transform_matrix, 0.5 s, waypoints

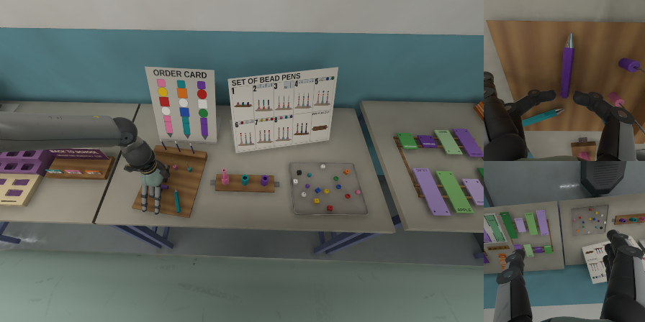R 392 -501 536, 0 0 -100, 0 100 0, 126, tips 0 -75 145, 23 74 147, 0 74 147, -23 74 147. L 447 312 26, 0 -1 -100, 98 -19 0, 24, tips 0 22 129, 23 -103 129, 0 -20 131, -23 -101 130. Base. Head 2 59. Camera 122 2 763, 52 2 -86, 4 -100 0
right matrix: -1.000 0.001 -0.002 0.392 0.001 1.000 0.001 -0.501 0.002 0.001 -1.000 0.536; gripper: 0.126; thumb: 0.000 -0.075 0.145; index: 0.023 0.074 0.147; middle: 0.000 0.074 0.147; ring: -0.023 0.074 0.147
left matrix: 0.191 0.982 0.001 0.447 0.982 -0.191 -0.006 0.312 -0.006 0.002 -1.000 0.026; gripper: 0.024; thumb: 0.000 0.022 0.129; index: 0.023 -0.103 0.129; middle: 0.000 -0.020 0.131; ring: -0.023 -0.101 0.130
base: 0.000 0.000 0.000
head: 0.035 1.023

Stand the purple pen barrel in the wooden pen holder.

right matrix: -1.000 0.001 -0.001 0.392 0.001 1.000 0.002 -0.501 0.001 0.002 -1.000 0.536
left matrix: 0.192 0.981 0.002 0.448 0.981 -0.192 -0.006 0.311 -0.006 0.003 -1.000 0.006; ring: -0.023 -0.103 0.129
